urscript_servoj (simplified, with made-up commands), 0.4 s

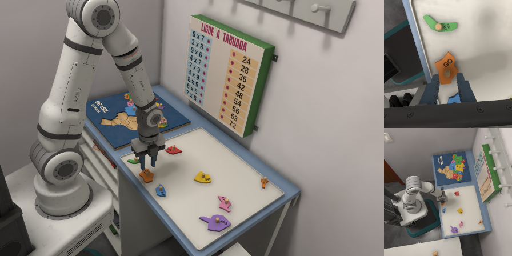R joints 15 15 145 1 20 -82, 352 -80 820, 1 0 -100, 92 -40 0, 30. Torso joints 429. Camera -298 -617 1580, 71 41 -57, 56 -82 10
servoj([0.2688, 0.2543, 2.5306, 0.0135, 0.3521, -1.4381])
rq_move(185)
set_torso([0.429])

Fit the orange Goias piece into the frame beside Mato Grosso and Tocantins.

servoj([0.2693, 0.2614, 2.5312, -0.0104, 0.3463, -1.4249])
